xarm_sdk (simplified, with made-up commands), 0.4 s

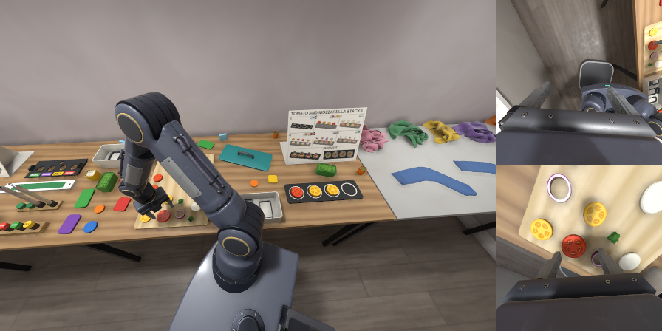R 450 -217 830, -1 0 -100, -49 -87 0, 71. L 335 271 1249, 0 0 -100, 0 -100 0, 110. Base. Head -70 52. Camera -2 -71 1523, 21 -58 -79, -94 -34 0
right.set_servo_cartesian([450.3, -217.1, 830.2, 179.7, 0.3, -29.3])
right.set_gripper_position(550)
left.set_servo_cartesian([335.1, 271.2, 1248.6, 180.0, 0.1, 0.0])
left.set_gripper_position(850)
base.move(0.0, 0.0, 0.0)
head.move(-70.1, 52.0)

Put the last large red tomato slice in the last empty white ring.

right.set_servo_cartesian([458.7, -205.9, 806.2, 179.7, 0.4, -27.9])
left.set_servo_cartesian([335.1, 271.1, 1248.5, 180.0, 0.1, 0.0])
head.move(-70.0, 51.9)
